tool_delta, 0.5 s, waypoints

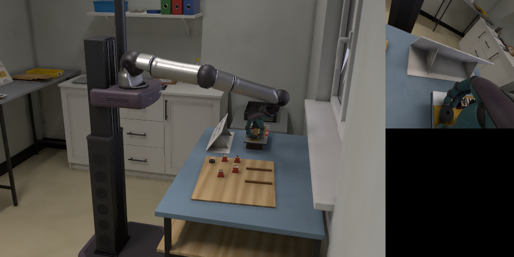R 303 670 1767, 0 100 1, -73 0 69, 35, tips 15 21 124, 24 72 125, 7 72 125, -10 41 65, -21 39 59. Base. Camera 750, 0 34 94, 100 -1 0

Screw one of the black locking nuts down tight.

R500500501500500500470t500508499i500493500m500494500r500500500l500500499 B500500500
